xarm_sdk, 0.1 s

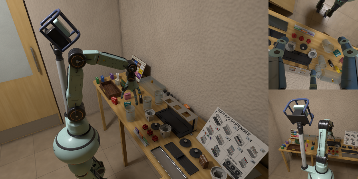R 398 -17 347, 0 0 -100, 0 100 0, 142, tips 0 -82 147, 71 41 147, -71 41 147. Base. Camera 34 -1115 1130, 28 80 -53, 93 -35 -5
arm.set_servo_cartesian([397.7, -16.7, 347.3, -180.0, 0.1, 180.0])
arm.set_gripper_position(850)
arm.move_thumb(0.0, -81.8, 146.7)
arm.move_index(70.7, 40.8, 146.7)
arm.move_middle(-70.7, 40.8, 146.7)
base.move(0.0, 0.0, 0.0)

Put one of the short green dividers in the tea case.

arm.set_servo_cartesian([406.2, -11.7, 347.3, -180.0, 0.1, 176.0])
arm.set_gripper_position(785)
arm.move_thumb(0.0, -69.8, 146.7)
arm.move_index(60.7, 34.8, 146.7)
arm.move_middle(-60.7, 34.8, 146.7)
